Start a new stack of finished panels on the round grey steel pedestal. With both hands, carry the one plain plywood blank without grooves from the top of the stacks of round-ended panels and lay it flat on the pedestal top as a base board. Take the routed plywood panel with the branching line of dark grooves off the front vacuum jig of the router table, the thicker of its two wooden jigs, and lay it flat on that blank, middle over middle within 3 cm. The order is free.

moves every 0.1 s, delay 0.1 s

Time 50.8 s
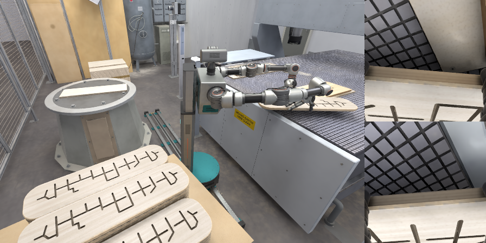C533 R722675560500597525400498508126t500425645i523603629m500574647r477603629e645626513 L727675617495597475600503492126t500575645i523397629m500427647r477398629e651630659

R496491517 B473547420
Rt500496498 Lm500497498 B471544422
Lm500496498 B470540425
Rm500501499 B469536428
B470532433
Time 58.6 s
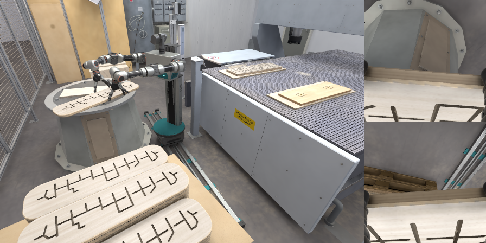C533 R310675666519597484567499574126t500424645i523603629m500575646r477603629e319626757 L353675628483597519434503425126t500576644i523397629m500426647r477398629e432630664

B479453419
Lt500499500 B483452421
Lt500499501 B487453423
Rm500497501 Lm500502501 B490456426
Lt500498501 B494459430
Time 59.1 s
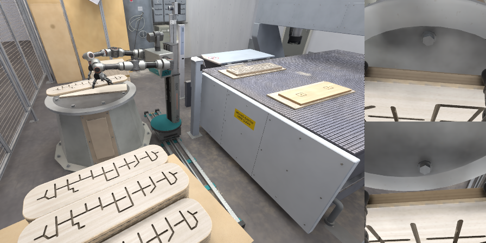C533 R268675742514597478586499550126t500424644i523603629m500575646r477603629e304626825 L297675692490597523414503449126t500576644i523397629m500426646r477398629e383630702

Rt500501501m500497502 B496461435
B498465440
Rt500502501 Lt500498501 B500469446
Rm500496502 B501474452
Lm500503502 B502478460
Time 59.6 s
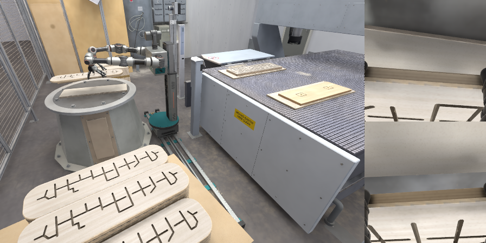C533 R247675805508597476596499528126t500425645i523603629m500575646r477603629e303626877 L264675750496597525404503471126t500575645i523397629m500426646r477398629e350630738

Rm500495502 B502482468
Lm500504502 B502487476
B502492484
Rt500501501m500494502 B501496492
hold
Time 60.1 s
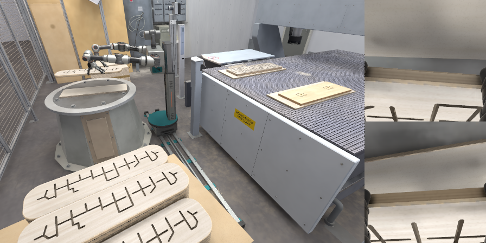C533 R242675834505597475599499517126t500425645i523603629m500575647r477603629e305626899 L252675778498597525402503482126t500575645i523397629m500426647r477398629e336630756

Rt500502501 Lm500505501
Lt500499500
Rm500494501
hold
Rt500501500
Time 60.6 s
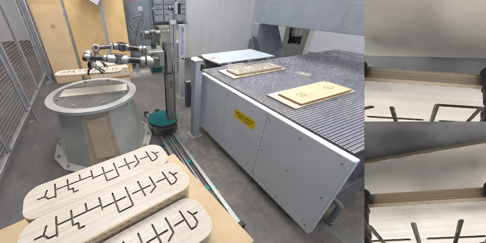C533 R242675834505597475599499517126t500425645i523603629m500575646r477603629e305626900 L252675778498597525402503483126t500575645i523397629m500426646r477398629e335630756

Rm500494502 Lm500506502
hold
hold
R510507479496490502500m500494503 L505508512502509505500t500498501
R512522473496489502500 L509523507502508505500
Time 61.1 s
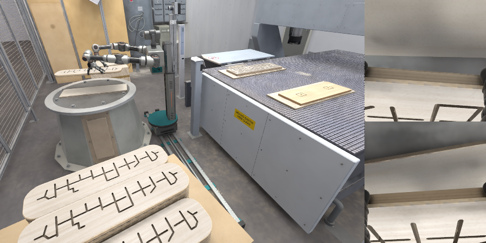C533 R242675835505597475599499517126t500424645i523603629m500574646r477603629e305626900 L252675778498597525402503483126t500575645i523397629m500426646r477398629e335630757

R513532468497488503500t500503501 L511532502503507505500m500505503
R514534467497488503500 L512534500503507505500t500497501m500506503
R515535468496488503500 L513535501503507505500
R515535469496488503500t500504502m500495502 L513534502502506505500
R515535469496488503500 L513534502502506505500
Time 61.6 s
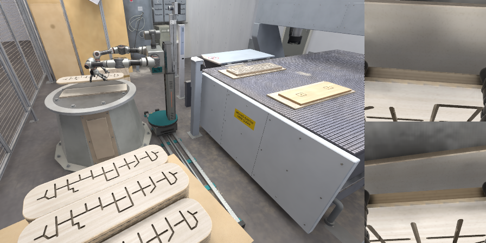C533 R245695827506597475598499521126t500425645i523603629m500574647r477603629e304636896 L257695771497597525402502478126t500574645i523397629m500426647r477398629e340636737

R514534469496489503500t500504502 L511533502502507505500
R512529472496489503500 L508529505502507505500t500498501
R510523478 L505523510
R509516482t500503501 L502515514t500498501
R509511485 L500510517m500506502
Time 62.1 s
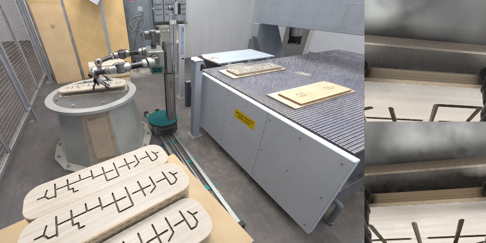C533 R247716820507597475597499526126t500426646i523603629m500574647r477603629e305648890 L262716764495597524404502474126t500573646i523397629m500426647r477398629e345646728

R508506485496491502500 L498505517t500498501
R508503485t500501501 L499503517503510504500
R508502484497491501500t500501500 L499501516m500505501
R508501485m500496501 L499500517
R508501485t500501500m500497501 L498498517502509503500t500498501m500502500
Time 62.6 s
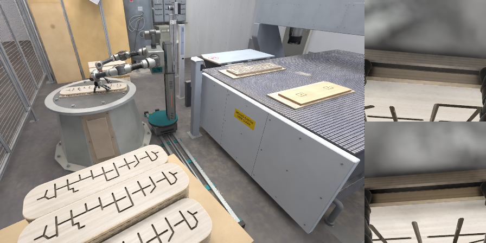C533 R247723820507597475597500526126t500426646i523603629m500572647r477603629e305652888 L262723764495597525403502474126t500574645i523397629m500430648r477398629e345650729

Lm500501500
Rm500498500
Rt500503501 Lm500500501
R507500485m500499500 L498497516m500499500
R506500489497493499500 L500498512502507501500
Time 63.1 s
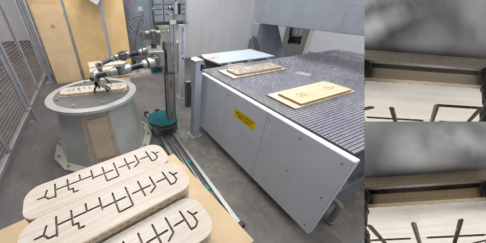C533 R248723820506597475597500526126t500425645i523603629m500572647r477603629e305652888 L263723764494597525403501474126t500574646i523397629m500429647r477398629e345651729

R505500494498495498500 L501498507503505501500t500499500m500499500
R503499500499497498500t500504502m500499501 L503496501502503501500m500498499
R502495506499499499500 L505493495501501500500t500499500m500497499
R503483511t500505502m500501500 L507482492m500497499
R504471514t500501501m500502500 L510471491t500501500
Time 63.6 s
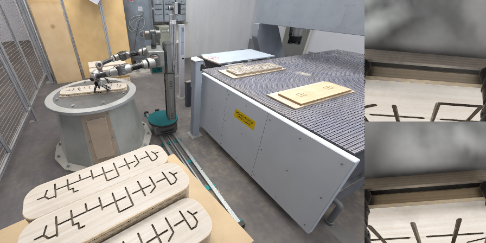C533 R248722821508596473597499525126t500427646i523603629m500571647r477603629e305652891 L264722763494596527404502473126t500574645i523397629m500428647r477398629e346650727

R511464513501499500500t500497499m500502499 L516463495499501500500
R519460513503499500500 L522460498497501499500
R527458514505500501500t500497498 L529458501495501498500e515464481
R532458515506500501500t500498499e503461527 L535457504494500498500
R534458515507500501500 L537458505494500498500
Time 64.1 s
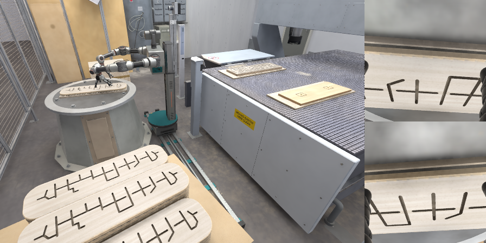C533 R256703828506597477597500526126t500426646i523603629m500573647r477603629e304637906 L274703761495597522403501475126t500575645i523397629m500427647r477398629e353635716

R533459515507500501500 L536459504493500498500
R531463513507500501500 L533463503494500497500
R526468511506500501500 L528468503495500497500
R515481507 L517481502497500498500
hold
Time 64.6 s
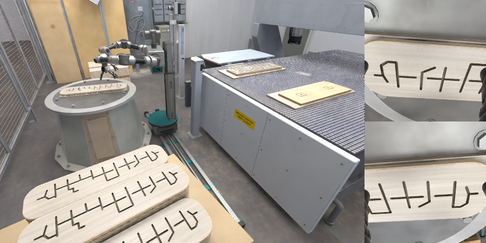C533 R273682835502599489597501526126t500424645i523603629m500574647r477603629e308619917 L292682763497599511403500474126t500575645i523397629m500426647r477398629e362619709

R500500500 L499500500
hold
hold
hold
L501499500
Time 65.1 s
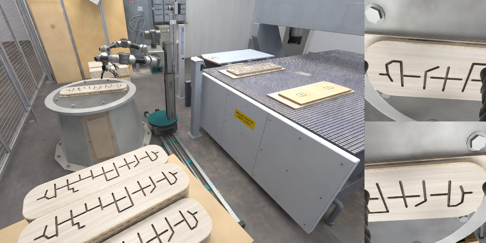C533 R274681836502599489597500526126t500424645i523603629m500574647r477603629e308618917 L294680763498599510403501474126t500575645i523397629m500426647r477398629e362618709

R500500500
L500500500
R500499500
hold
hold
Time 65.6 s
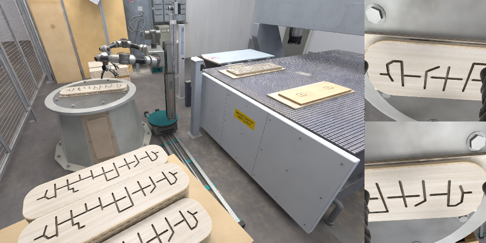C533 R275681836502599489597500526126t500424645i523603629m500574647r477603629e308618917 L294680763498599510403501474126t500575645i523397629m500426647r477398629e362618709

L500500500
hold
hold
hold
hold
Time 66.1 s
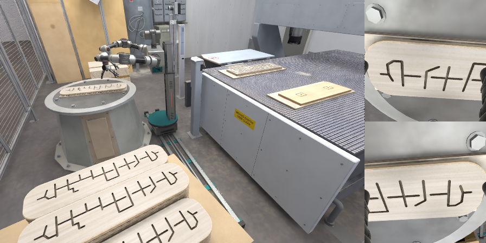C533 R275680836502599489597500526126t500424645i523603629m500574647r477603629e309618917 L294680763498599510403501474126t500575645i523397629m500426647r477398629e362618709

hold
hold
hold
hold
hold
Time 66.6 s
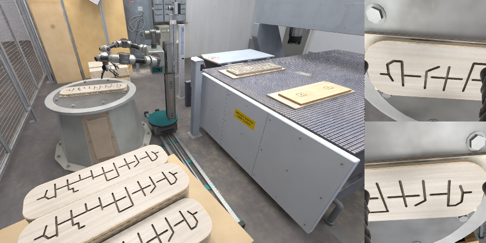C533 R275680836502599489597500526126t500424645i523603629m500574647r477603629e309618917 L294680763498599510403501474126t500575645i523397629m500426647r477398629e362618709

done
